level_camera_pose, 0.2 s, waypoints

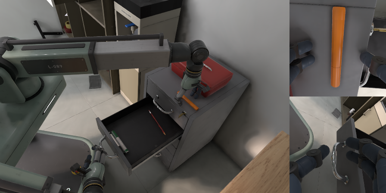R -166 681 302, -24 45 86, 63 -60 49, 24, tips 0 -21 146, 12 20 147, -12 20 147. L 217 597 525, 7 100 -3, -80 4 -59, 67, tips 0 41 138, 12 -44 144, -12 -42 143. Camera 810, 4 74 67, 100 -5 0
R458670325476545586563440549024t500500500i500500500m500500500 L554649381507600497420504441067t500500500i500500500m500500500

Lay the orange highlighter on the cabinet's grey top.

R459670326477545586563440548024 L547643379506600495420502440074t500501503i500502499m500486501
